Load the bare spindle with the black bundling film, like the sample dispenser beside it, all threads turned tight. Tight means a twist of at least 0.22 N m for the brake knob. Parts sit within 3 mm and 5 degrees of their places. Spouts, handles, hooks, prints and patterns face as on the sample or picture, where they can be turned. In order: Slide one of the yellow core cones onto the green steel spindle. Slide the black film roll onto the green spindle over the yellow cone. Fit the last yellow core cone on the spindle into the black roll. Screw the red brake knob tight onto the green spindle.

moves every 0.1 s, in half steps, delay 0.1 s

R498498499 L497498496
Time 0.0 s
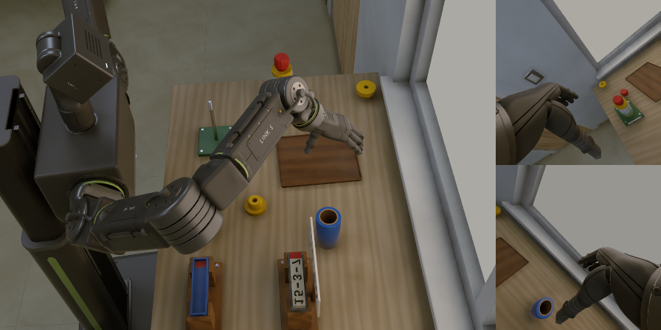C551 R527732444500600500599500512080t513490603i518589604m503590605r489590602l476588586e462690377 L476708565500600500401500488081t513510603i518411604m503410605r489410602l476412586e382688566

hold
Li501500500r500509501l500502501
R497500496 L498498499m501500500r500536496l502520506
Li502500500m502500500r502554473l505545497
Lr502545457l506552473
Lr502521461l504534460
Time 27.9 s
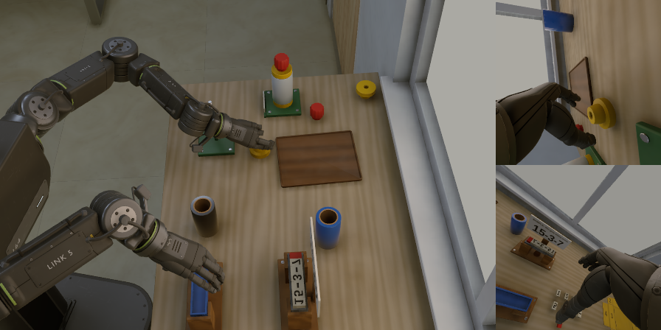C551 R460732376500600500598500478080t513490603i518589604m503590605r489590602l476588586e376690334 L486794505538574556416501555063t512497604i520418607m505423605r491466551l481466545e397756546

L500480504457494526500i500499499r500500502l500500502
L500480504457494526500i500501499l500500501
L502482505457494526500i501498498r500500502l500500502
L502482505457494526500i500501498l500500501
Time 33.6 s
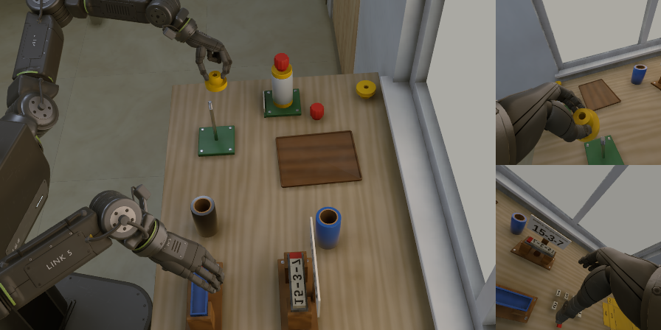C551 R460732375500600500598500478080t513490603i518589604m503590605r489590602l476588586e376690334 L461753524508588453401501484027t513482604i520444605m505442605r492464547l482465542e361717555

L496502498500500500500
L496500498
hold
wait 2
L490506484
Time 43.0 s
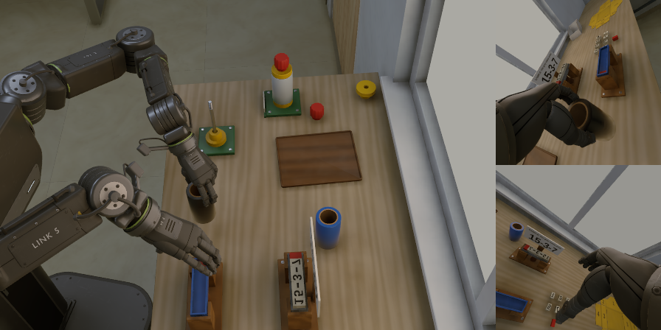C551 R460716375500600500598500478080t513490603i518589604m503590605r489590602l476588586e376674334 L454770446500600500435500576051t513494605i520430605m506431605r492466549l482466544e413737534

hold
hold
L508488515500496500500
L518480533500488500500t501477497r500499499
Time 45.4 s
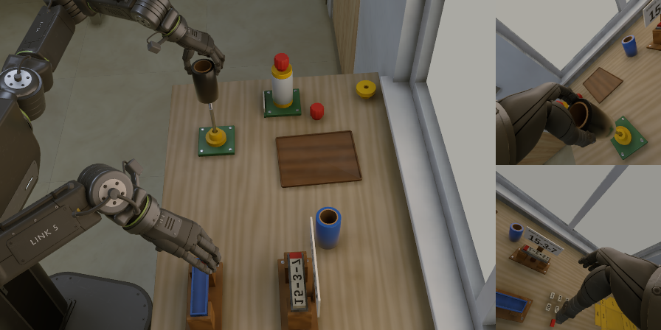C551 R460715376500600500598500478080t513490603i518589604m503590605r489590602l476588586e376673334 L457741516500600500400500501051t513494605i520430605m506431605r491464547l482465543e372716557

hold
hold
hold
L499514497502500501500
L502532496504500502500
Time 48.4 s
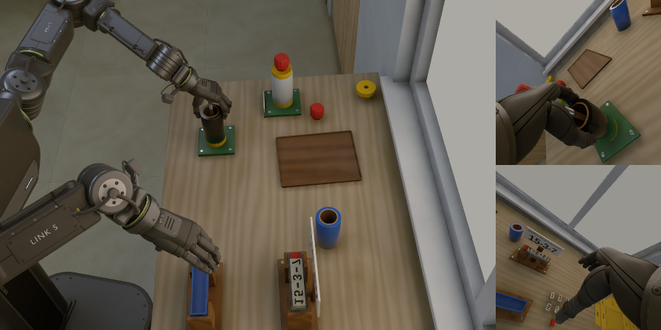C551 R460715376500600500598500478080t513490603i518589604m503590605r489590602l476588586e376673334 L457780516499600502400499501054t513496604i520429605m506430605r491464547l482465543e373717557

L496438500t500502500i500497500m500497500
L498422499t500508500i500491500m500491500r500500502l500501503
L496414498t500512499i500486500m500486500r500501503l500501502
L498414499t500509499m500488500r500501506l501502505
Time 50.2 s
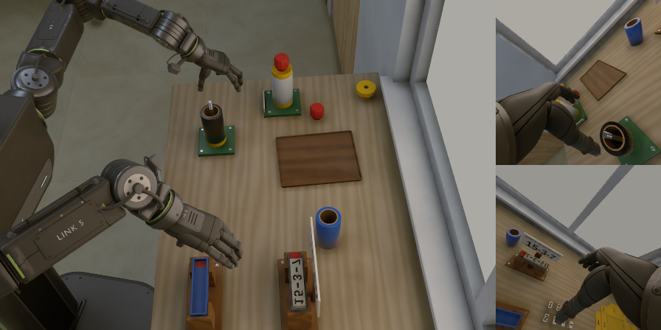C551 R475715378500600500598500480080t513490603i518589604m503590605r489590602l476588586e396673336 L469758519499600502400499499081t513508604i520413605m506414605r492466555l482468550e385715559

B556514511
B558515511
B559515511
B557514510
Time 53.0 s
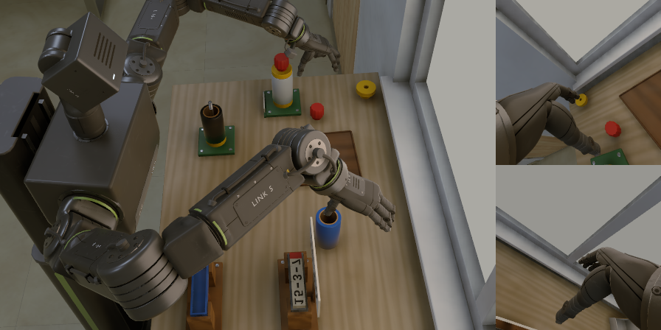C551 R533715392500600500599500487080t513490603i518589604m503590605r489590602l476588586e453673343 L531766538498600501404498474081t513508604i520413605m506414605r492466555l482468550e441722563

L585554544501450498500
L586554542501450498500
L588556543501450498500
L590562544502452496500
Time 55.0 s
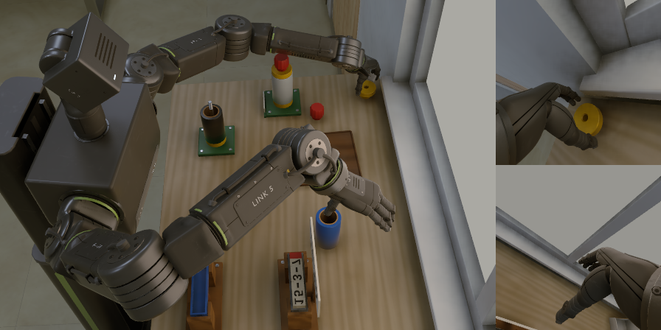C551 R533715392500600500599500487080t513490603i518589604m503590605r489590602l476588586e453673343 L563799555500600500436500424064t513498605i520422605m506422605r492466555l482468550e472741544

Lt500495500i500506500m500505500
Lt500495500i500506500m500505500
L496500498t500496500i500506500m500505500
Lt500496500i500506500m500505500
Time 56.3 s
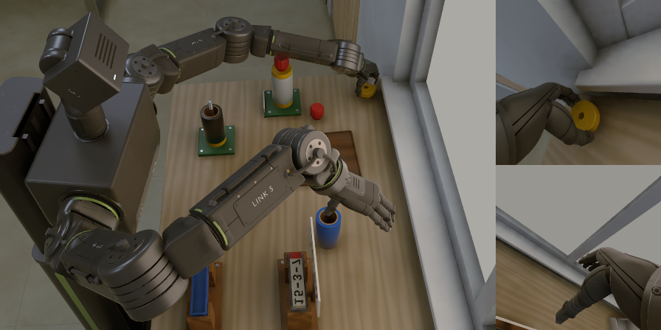C551 R533715392500600500599500487080t513490603i518589604m503590605r489590602l476588586e453673343 L563801555500600500436500424048t512491604i520431605m505432605r492466552l483467547e472742544

Lt502476496r500500498l500500498
L499492497
L499480497r500500498l500500498
L497464496
L495446496r500499498l500499499
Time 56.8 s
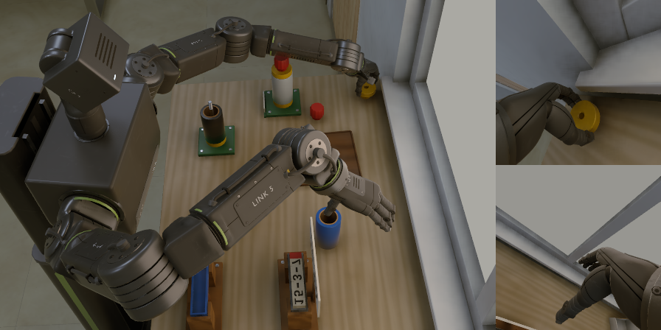C551 R533715392500600500599500487080t513490603i518589604m503590605r489590602l476588586e453673343 L563800555500600500436500424048t512492605i521431605m506432605r492466550l482467545e472742544

L491430491
L486418487
L484416482
L484422482t503476496r500499499l500499499
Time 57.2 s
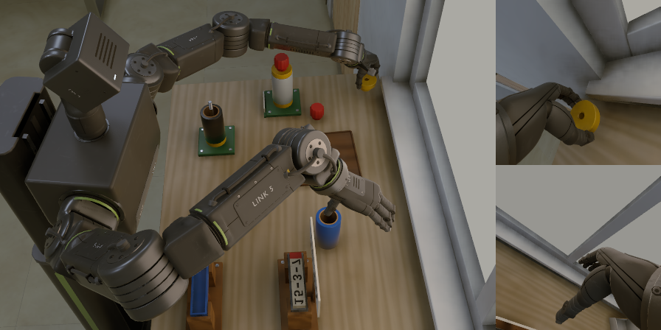C551 R533715392500600500599500487080t513490603i518589604m503590605r489590602l476588586e453673343 L562791554500600500436500424048t512492605i521431605m506432605r492465548l482466544e471738546

L487440485
hold
L495482496
hold
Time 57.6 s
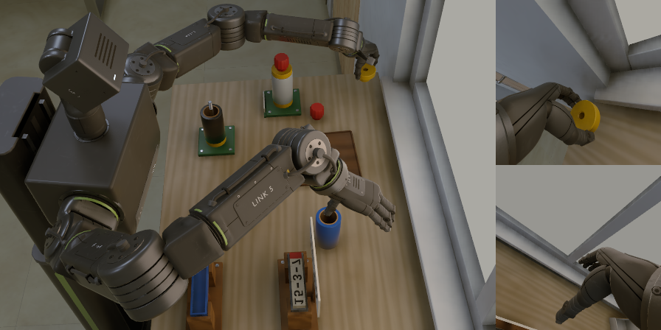C551 R533715392500600500599500487080t513490603i518589604m503590605r489590602l476588586e453673343 L560780552500600500436500424048t513492605i521431605m506432605r492464548l482465543e469735548

hold
hold
hold
B496493502
B489482505
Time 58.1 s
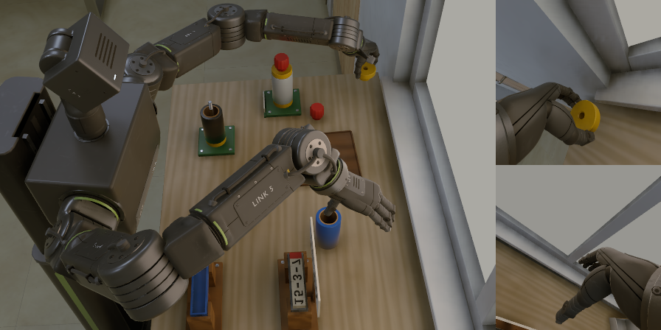C551 R533715392500600500599500487080t513490603i518589604m503590605r489590602l476588586e453673343 L560779552500600500436500424048t513492605i521431605m506432605r492464548l482465543e469735548

B481468509
B476458512
B471450514
B469447515
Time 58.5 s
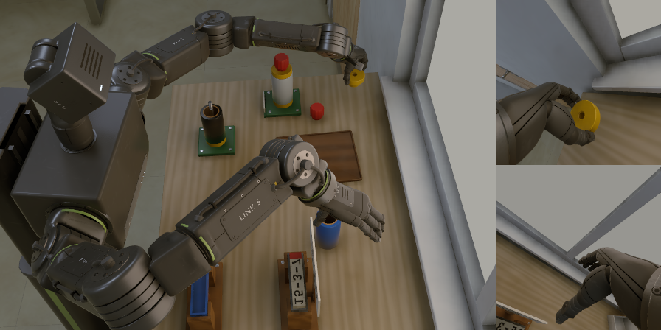C551 R526715385500600500599500489080t513490603i518589604m503590605r489590602l476588586e446673333 L549780545500600500437500422048t513492605i521431605m506432605r492464548l482465543e458735540

B470447514
B473452513
B477460511
B483471509
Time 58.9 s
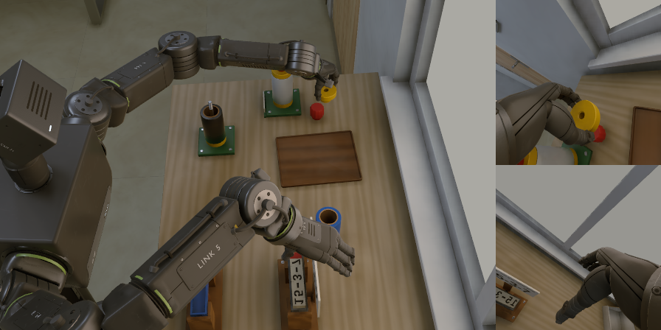C551 R513714369500600500600500493080t513490603i518589604m503590605r489590602l476588586e436673316 L530779531500600500441500420048t513492605i521431605m506432605r492464548l482465543e440735522

B490483505
hold
hold
hold
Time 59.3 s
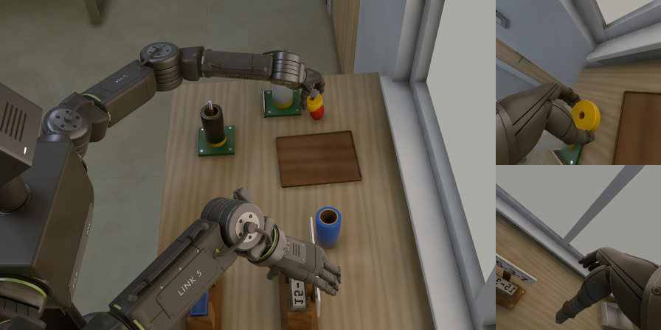C551 R508715363500600500600500495080t513490603i518589604m503590605r489590602l476588586e433673309 L522779525500600500442500419048t513492605i521431605m506432605r492464548l482465543e432735514

hold
hold
hold
hold
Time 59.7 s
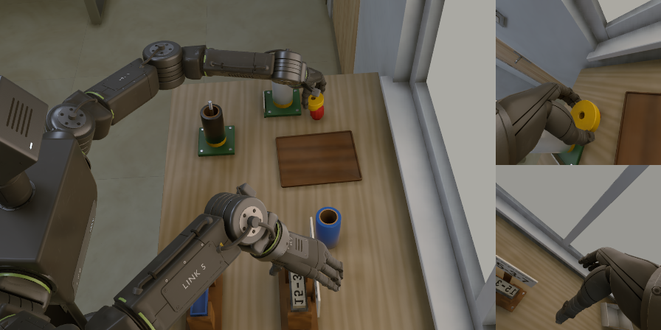C551 R508715364500600500600500495080t513490603i518589604m503590605r489590602l476588586e433673309 L523780526500600500442500419048t513492605i521431605m506432605r492464548l482465543e432735515

hold
hold
hold
hold
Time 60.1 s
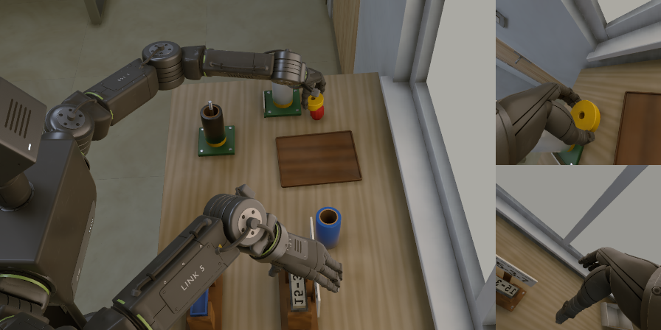C551 R508715364500600500600500495080t513490603i518589604m503590605r489590602l476588586e433673309 L523780526500600500442500419048t513492605i521431605m506432605r492464548l482465543e432735515

L480488495500504500500
L460478492500510500500
L434464491500520500500
L412452490500530500500
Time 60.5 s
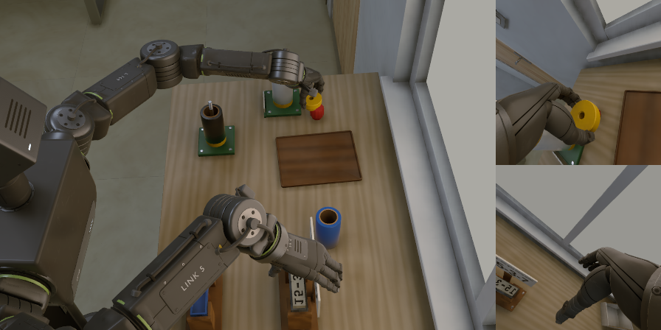C551 R508715364500600500600500495080t513490603i518589604m503590605r489590602l476588586e433673309 L520778525500600500440500420048t513492605i521431605m506432605r492464548l482465543e430734516

L398444487500538500500
L391442487500544500500
L392442485499548502500
L395444484499548502500
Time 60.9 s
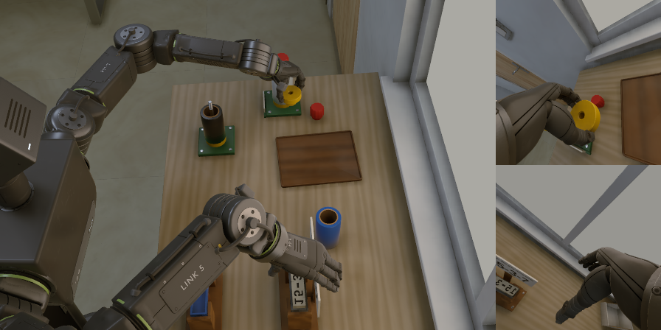C551 R508715364500600500600500495080t513490603i518589604m503590605r489590602l476588586e433673309 L506771524501600501427501432048t513492605i521431605m506432605r492464548l482465543e413727525

L397446485499548502500
L397446485499548502500
L394444486499550502500e384444497
L392444485497548501500
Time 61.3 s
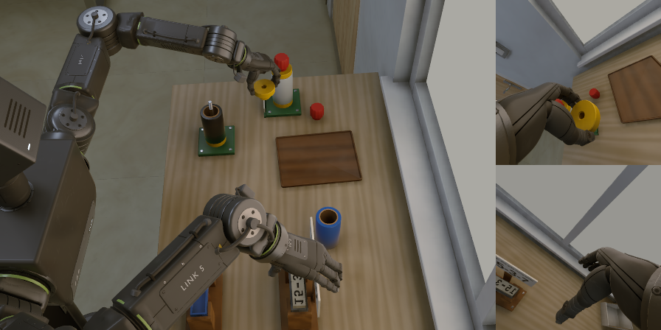C551 R508715364500600500600500495080t513490603i518589604m503590605r489590602l476588586e433673309 L489762522501600501411501454048t513492605i521431605m506432605r492464548l482465543e394717528

L385444486497546501500
L383446485497544501500
L390458486500536500500
L405472486500528500500
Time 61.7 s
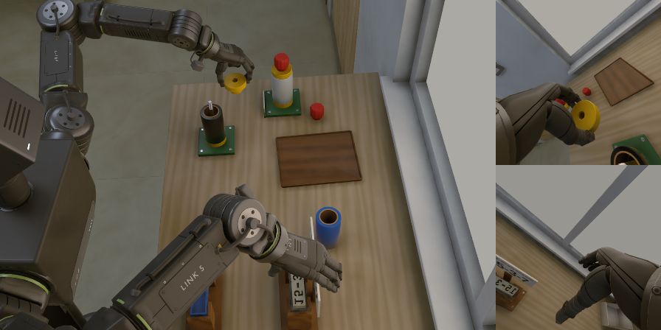C551 R508715364500600500600500495080t513490603i518589604m503590605r489590602l476588586e433673309 L472754520500600501402500479048t513492605i521431605m506432605r492464548l482465543e374708525

L434492489500518500500
L463508494497510501500
hold
L494508499
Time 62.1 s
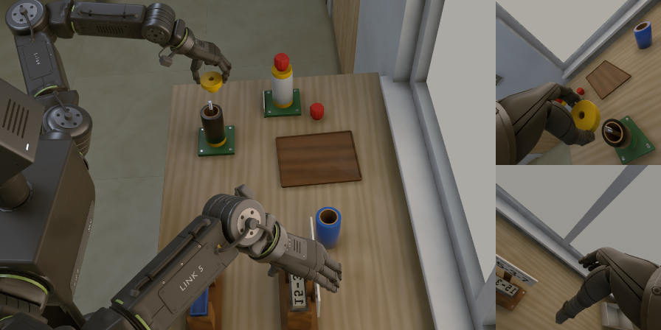C551 R508715364500600500600500495080t513490603i518589604m503590605r489590602l476588586e433673309 L459751518501600501400501491048t513492605i521431605m506432605r492464548l482465543e361705521

hold
hold
hold
hold
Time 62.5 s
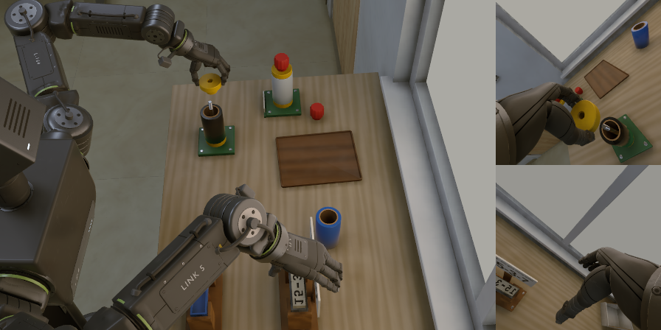C551 R508715364500600500600500495080t513490603i518589604m503590605r489590602l476588586e433673309 L459752518500600500400500492048t513492605i521431605m506432605r492464548l482465543e361706521

hold
L494514495502500501500
L489528490504500502500
L485538489
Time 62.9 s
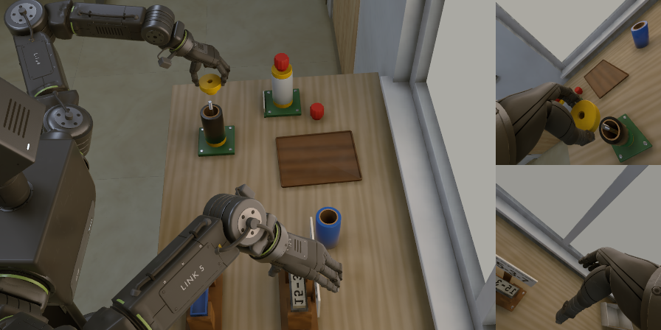C551 R508715364500600500600500495080t513490603i518589604m503590605r489590602l476588586e433673309 L459753518500600500400500492048t513492605i521431605m506432605r492464548l482465543e361705521

L488538488503500504500
L491532491
L495528496
L497530496
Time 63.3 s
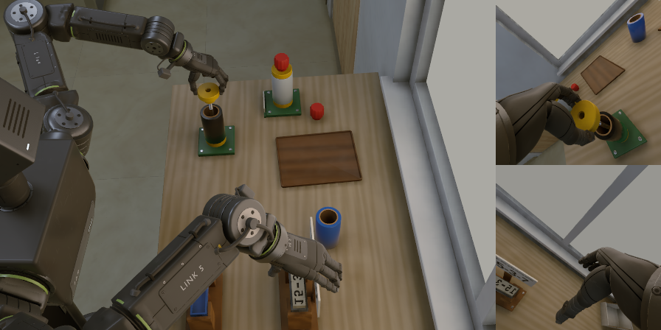C551 R508715364500600500600500495080t513490603i518589604m503590605r489590602l476588586e433673309 L457759517498600502400498492048t513492605i521431605m506432605r492464548l482465543e360705520

L496534498
L497540496e506510505
L496546498
L498546499
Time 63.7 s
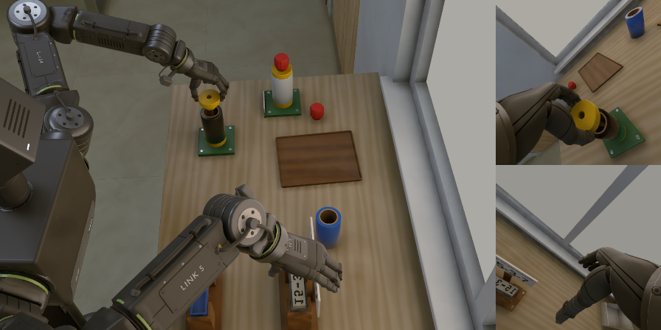C551 R508715364500600500600500495080t513490603i518589604m503590605r489590602l476588586e433673309 L457766517498600502400498492048t513492605i521431605m506432605r492464548l482465543e361705521

L498542499
L499534497
L497528496
L497518496
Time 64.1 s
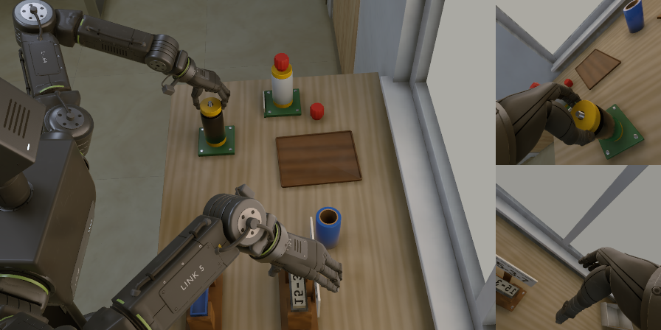C551 R508715364500600500600500495080t513490603i518589604m503590605r489590602l476588586e433673309 L457773517498600502400498492048t513492605i521431605m506432605r492464548l482465543e363706522

Lt501476496i497514498l500499500
L498502499
hold
L498500499
hold
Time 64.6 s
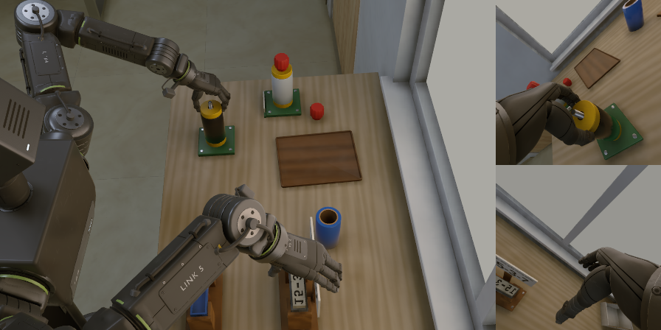C551 R508715364500600500600500495080t513490603i518589604m503590605r489590602l476588586e433673309 L457774517498600502400498492048t513492605i519431605m505432605r492464548l482465543e364707522

Lt501488499i499507500m500505499
L498498499t501500500i501500500m500501500
L498490499t500501500i500499500m500499500
L498478499t500501500i500498500m500498500
L503458499t500501500i499498500m500497500
L511436501t500502500i500497500m500497500
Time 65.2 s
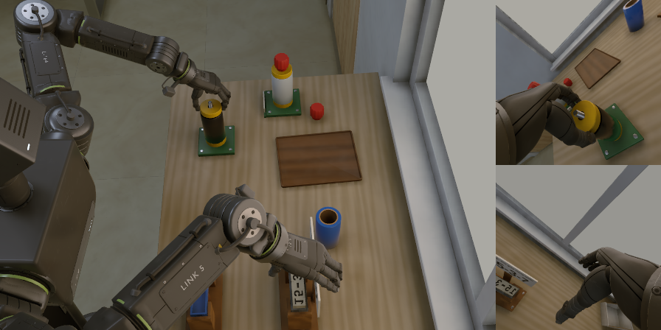C551 R508715364500600500600500495080t513490603i518589604m503590605r489590602l476588586e433673309 L457773517498600502400498492052t513494605i519429605m505430605r492464548l482465543e363707522

L536432508500498500500t500506500i500494500m500493500r500500501l500502502
L573446519500494500500t500505500r500503503l500501502
L607468530498492499500t500503500r500502505l501502505
L627486535499488497500r500501503l501501503
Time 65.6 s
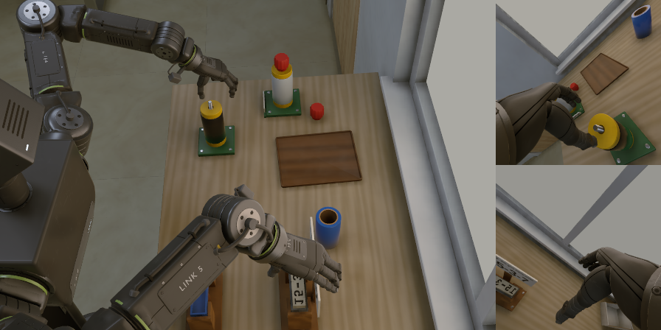C551 R508715364500600500600500495080t513490603i518589604m503590605r489590602l476588586e433673309 L464763519498600502401498490063t513499605i519423605m505424605r492466549l482466544e366706523

L633496536499486497500r500500502
L633500536502482496500t500499500r500500502l500500501
L632502535501480498500l500500501
L632504535501480498500r500500502l500500501
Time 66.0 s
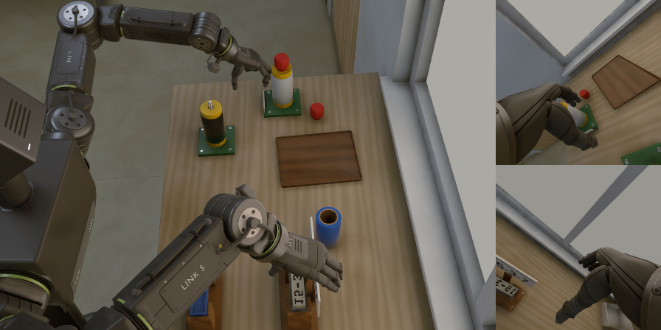C551 R508715364500600500600500495080t513490603i518589604m503590605r489590602l476588586e433673309 L486762525498600500402498482064t513499605i519423605m505423605r492466553l482467547e386714528

L632510533501478498500r500500502l500500501
L632518535502478496500l500500501e635556475
L628534533502478496500l500500501e634546463
L620552532504478497500l500500501e626546453
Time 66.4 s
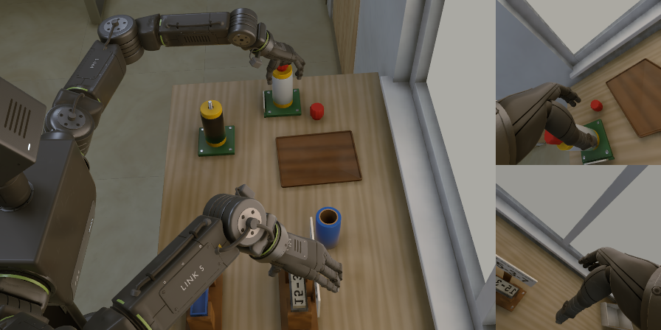C551 R508715364500600500600500495080t513490603i518589604m503590605r489590602l476588586e433673309 L508764531498600499404498471063t513499605i519423605m505423605r492466555l482467549e408724526

L603574526504478497500l500500501e612546449
L579596519504480497500e594544451
L555606515504482497500
L531602510504486497500
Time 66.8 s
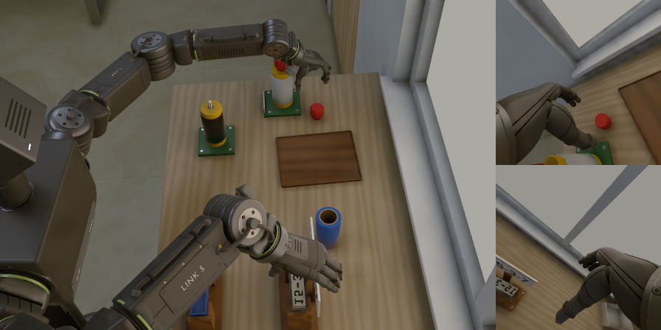C551 R508715364500600500600500495080t513490603i518589604m503590605r489590602l476588586e433673309 L524777535499600499408498460063t513499605i519423605m505423605r492466555l482467550e426731519

L514584507504490497500
L504562502
L500536500
L499518497501498498500
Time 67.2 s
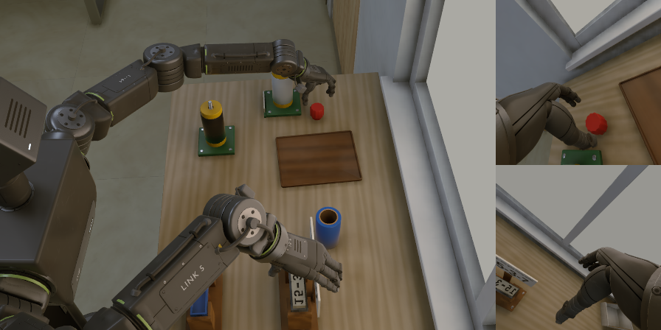C551 R508715364500600500600500495080t513490603i518589604m503590605r489590602l476588586e432673309 L527790536500600500411500455063t513499605i519423605m505423605r492466555l482467550e432736515

hold
hold
hold
hold
L495510497t500495500i501505500m500505500
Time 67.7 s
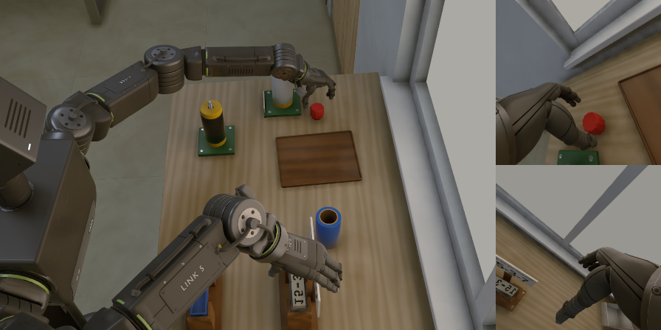C551 R508715364500600500600500495080t513490603i518589604m503590605r489590602l476588586e433673309 L528792536500600500411500455063t513499605i519423605m505423605r492466555l482467550e432737514

L495526497
L493538497i500505500m500505500
L495542497t499496500i500505500m500505500
L495536497t499496500i500505500m500505500
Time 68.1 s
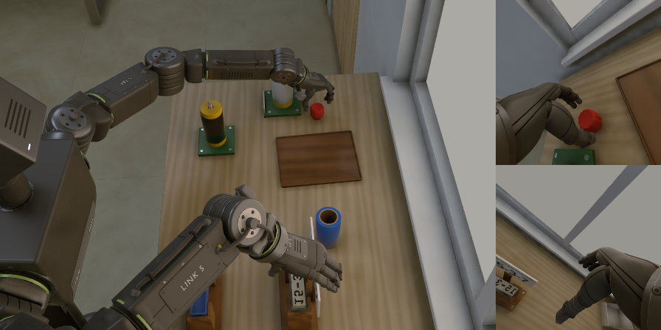C551 R508715364500600500600500495080t513490603i518589604m503590605r489590602l476588586e433673309 L527797536500600500411500455052t513494605i520429605m505429605r492466555l482467550e433739514

L497526496t500496500i500505500m500505500
L497514496t500496500i500505500m500505500
Lt500496500i500505500m500505500
Lt500496500i500505500m500505500
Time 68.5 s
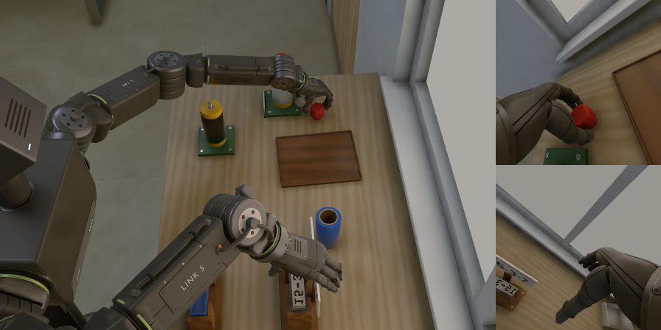C551 R508715364500600500600500495080t513490603i518589604m503590605r489590602l476588586e433673309 L527801536500600500411500455043t513490605i520434605m505434605r492466555l482467550e433741513

L498498499t500496500i500505500m500505500
Lt500496500i500505500m500505500
Lt500496500i500505500m500505500
Lt500501500i500501500m500502500
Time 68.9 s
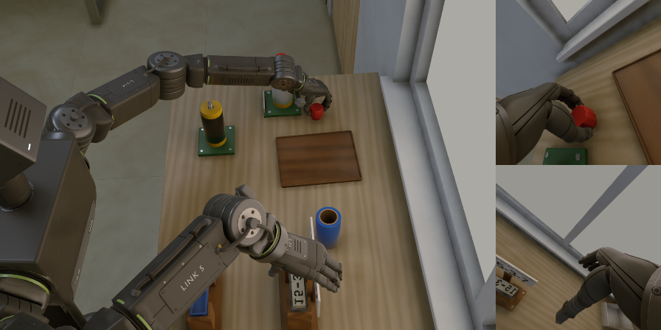C551 R508715364500600500600500495080t513490603i518589604m503590605r489590602l476588586e433673309 L527801536500600500411500455034t513486605i520440605m505440605r492466555l482467550e433741513

Lt501490498i499504499m500503499
Lt502479495i499508498m500508497r500500498l500500498
Lt502471492i498512497m500511496l501500498
Li499513496m500512495r500500497
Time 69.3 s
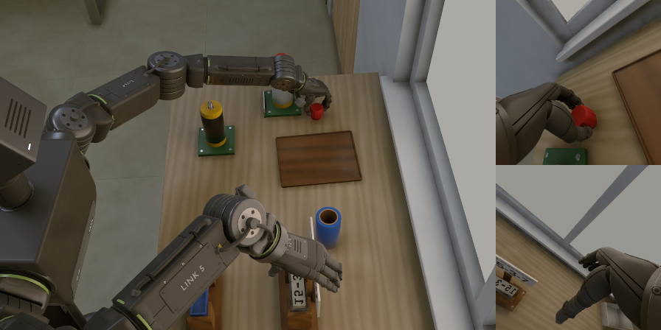C551 R508715364500600500600500495080t513490603i518589604m503590605r489590602l476588586e433673309 L527801536500600500411500455031t513484604i520440605m505441605r492466554l482467549e433741513

Lt502473492i498515496m500514495l501499498
Lr500500498
Lr500500498l500500498
L496488498
L496468498r500500498l500500498
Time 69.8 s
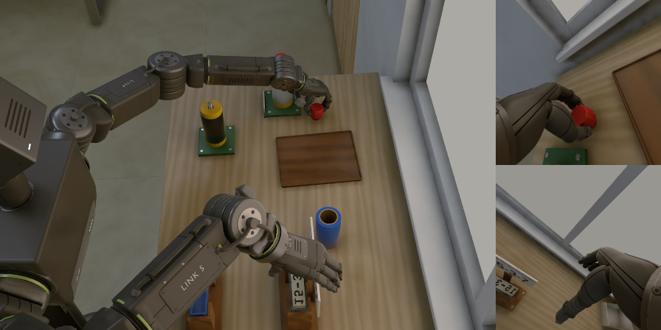C551 R508715364500600500600500495080t513490603i518589604m503590605r489590602l476588586e433673309 L527801536500600500411500455030t512484604i520441605m506441605r492466551l482466546e433741513

L496440498
L496412498r500500498l500500498
L494392495500502500500
L483376494500506500500
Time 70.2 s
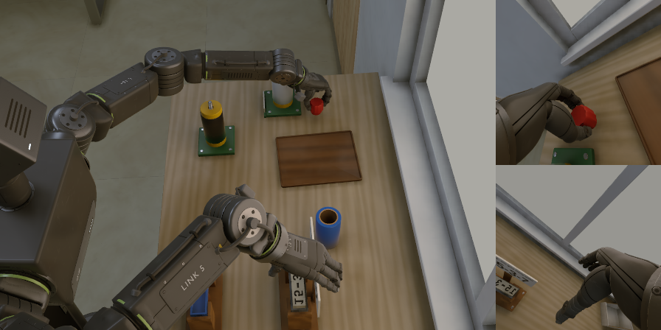C551 R508715364500600500600500495080t513490603i518589604m503590605r489590602l476588586e433673309 L527794536500600500411500455030t512484604i520441605m506441605r492467549l482466544e432738514

L464376488500510500500t504473491m499513495r499499499l500499499
L438386482500514500500
L410402476500518500500
L393418470500522500500
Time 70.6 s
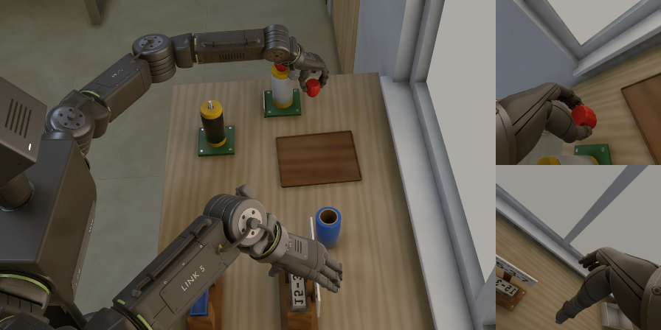C551 R508715364500600500600500495080t513490603i518589604m503590605r489590602l476588586e433673309 L521773534501600500409501460030t513483604i520441605m505441605r491466548l482466543e421730522

L381432466499524502500t502473492r500499499l500499500
L374446463499524502500
L371452464499524502500
L369456463497524501500e375444512
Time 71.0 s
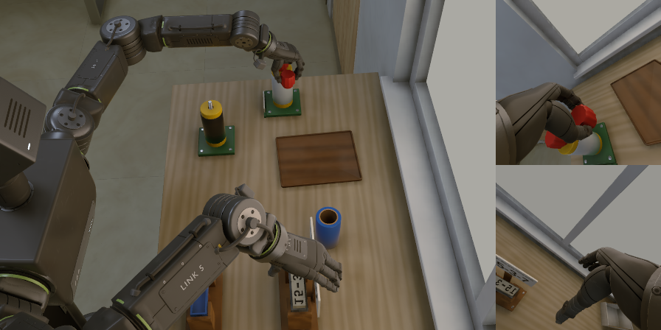C551 R508715364500600500600500495080t513490603i518589604m503590605r489590602l476588586e433673309 L505763530501600501405501470030t513484604i520441605m505441605r491465547l482465543e407723527

L369458463497522501500e376450501
L367460462497522501500
L367464462496520503500
L369466463498518504500
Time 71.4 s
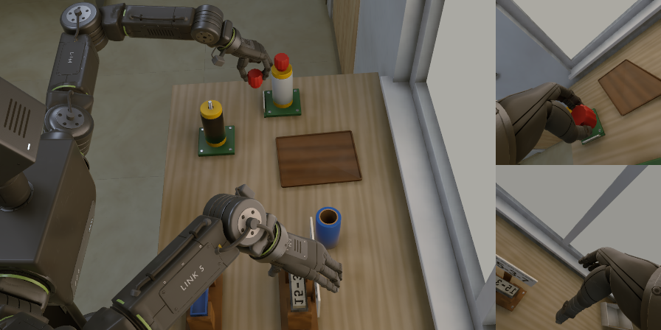C551 R508715364500600500600500495080t513490603i518589604m503590605r489590602l476588586e433673309 L484756525501600501402502482030t513484604i520441605m505441605r491465547l482465543e385714528

L379474466499514502500
L395486469499510502500
L421502476
L452514484
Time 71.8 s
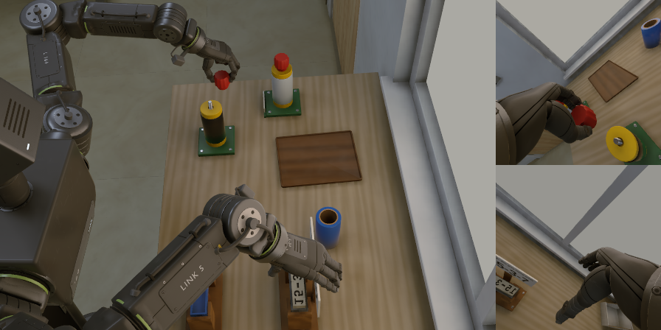C551 R508715364500600500600500495080t513490603i518589604m503590605r489590602l476588586e433673309 L464752520501600501400501490030t513484604i520441605m505441605r491465547l482465543e366708523

L477516492497502501500
L493512497
hold
Lt501473492r500499500
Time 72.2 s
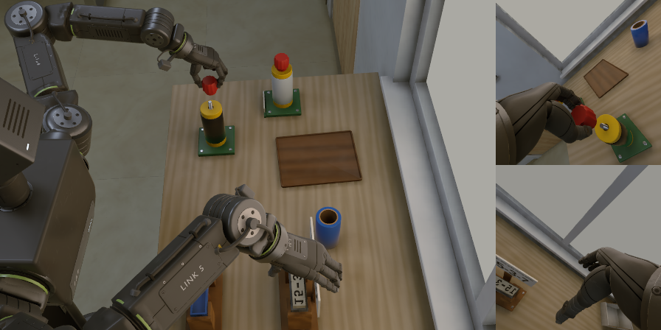C551 R508715364500600500600500495080t513490603i518589604m503590605r489590602l476588586e433673309 L459754518500600500400500492030t513484604i520441605m505441605r491465547l482465543e360707521

L496498498
hold
hold
hold
